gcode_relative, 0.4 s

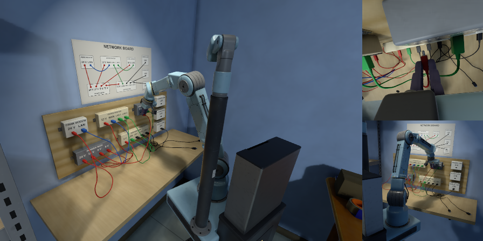R 587 171 1139, 40 17 -90, 37 -93 -1, 11. Base. Camera -395 556 1496, 76 -54 -36, -56 -83 6

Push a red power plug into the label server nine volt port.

G91 G1 X0.0 Y0.0 Z0.0 A0.0 B0.0 C0.0 S0.0
